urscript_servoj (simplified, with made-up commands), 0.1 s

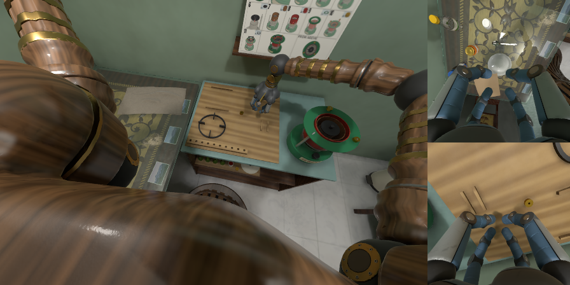R joints 21 91 -112 87 92 -68 32, 711 -31 861, 0 0 -100, 84 55 0, 27, tips 0 -24 179, 23 0 178, 0 23 179, -23 0 179. L joints 42 110 78 116 -112 -91 -2, -8 732 1211, 0 1 -100, 93 -37 0, 50, tips 0 35 179, 35 0 178, 0 -34 179, -35 0 179. Torso joints 334. Base. Camera 92 25 1556, 39 16 -91, 37 -93 0
right: servoj([0.3622, 1.5830, -1.9605, 1.5146, 1.6078, -1.1826, 0.5621])
right: rq_move(220)
right: set_thumb([0.000, -0.024, 0.179])
right: set_index([0.023, 0.000, 0.178])
right: set_middle([0.000, 0.023, 0.179])
right: set_ring([-0.023, 0.000, 0.179])
left: servoj([0.7375, 1.9125, 1.3688, 2.0218, -1.9566, -1.5936, -0.0396])
left: rq_move(190)
left: set_thumb([0.000, 0.035, 0.179])
left: set_index([0.035, 0.000, 0.178])
left: set_middle([0.000, -0.034, 0.179])
left: set_ring([-0.035, 0.000, 0.179])
set_torso([0.334])
set_base([0.000, 0.000, 0.0000])

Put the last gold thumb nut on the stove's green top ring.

right: servoj([0.3395, 1.5631, -1.9736, 1.4930, 1.5962, -1.1702, 0.4122])
right: set_index([0.023, 0.000, 0.179])
right: set_ring([-0.024, 0.000, 0.179])
left: servoj([0.7386, 1.9031, 1.3830, 2.0313, -1.9422, -1.5830, -0.0445])
left: set_index([0.035, 0.000, 0.179])
left: set_middle([0.000, -0.035, 0.179])
left: set_ring([-0.034, 0.001, 0.179])
set_torso([0.344])
set_base([0.000, 0.000, -0.0003])
